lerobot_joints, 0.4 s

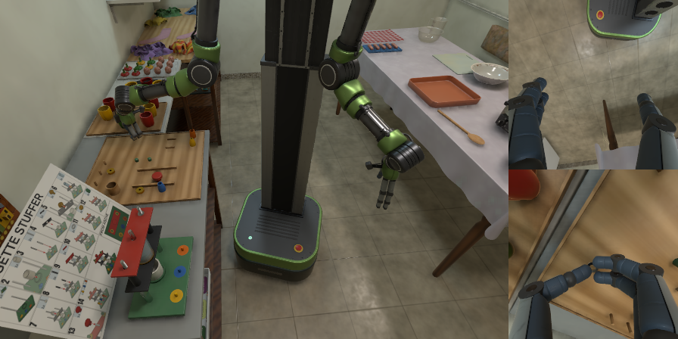R joints 79 4 72 -33 -48 -124, 119 -665 43, 0 0 -100, 47 88 0, 1, tips 0 -11 130, 12 8 131, -12 7 131. L joints 47 -18 90 -28 -101 -45, 170 389 25, 0 0 -100, -100 0 0, 126, tips 0 75 145, 12 -74 147, -12 -74 147. Torso joints 816. Base. Camera 941 119 809, -69 -19 -70, -25 97 -2
{"right_j1.pos": 79.1, "right_j2.pos": 4.0, "right_j3.pos": 71.9, "right_j4.pos": -33.5, "right_j5.pos": -47.8, "right_j6.pos": -124.3, "right_grip.pos": 1, "right_thumb_x.pos": 0.0, "right_thumb_y.pos": -10.9, "right_thumb_z.pos": 129.7, "right_index_x.pos": 11.5, "right_index_y.pos": 8.1, "right_index_z.pos": 130.9, "right_middle_x.pos": -11.5, "right_middle_y.pos": 7.0, "right_middle_z.pos": 130.7, "left_j1.pos": 46.7, "left_j2.pos": -18.0, "left_j3.pos": 90.0, "left_j4.pos": -28.2, "left_j5.pos": -100.5, "left_j6.pos": -44.6, "left_grip.pos": 100, "left_thumb_x.pos": 0.0, "left_thumb_y.pos": 75.2, "left_thumb_z.pos": 145.4, "left_index_x.pos": 11.5, "left_index_y.pos": -74.1, "left_index_z.pos": 146.5, "left_middle_x.pos": -11.5, "left_middle_y.pos": -74.1, "left_middle_z.pos": 146.5, "t1.pos": 815.8, "forward.pos": 0.0, "left.pos": 0.0, "turn_left.pos": 0.0}

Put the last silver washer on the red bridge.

{"right_j1.pos": 64.8, "right_j2.pos": -4.3, "right_j3.pos": 90.2, "right_j4.pos": -30.5, "right_j5.pos": -57.7, "right_j6.pos": -128.3, "right_grip.pos": 0, "right_thumb_x.pos": 0.0, "right_thumb_y.pos": -9.7, "right_thumb_z.pos": 128.6, "right_index_x.pos": 11.5, "right_index_y.pos": 7.9, "right_index_z.pos": 129.6, "right_middle_x.pos": -11.5, "right_middle_y.pos": 6.0, "right_middle_z.pos": 129.8, "left_j1.pos": 46.7, "left_j2.pos": -18.0, "left_j3.pos": 90.0, "left_j4.pos": -28.2, "left_j5.pos": -100.5, "left_j6.pos": -44.6, "left_grip.pos": 100, "left_thumb_x.pos": 0.0, "left_thumb_y.pos": 75.2, "left_thumb_z.pos": 145.4, "left_index_x.pos": 11.5, "left_index_y.pos": -74.1, "left_index_z.pos": 146.5, "left_middle_x.pos": -11.5, "left_middle_y.pos": -74.1, "left_middle_z.pos": 146.5, "t1.pos": 815.9, "forward.pos": 0.0, "left.pos": 0.0, "turn_left.pos": 0.0}
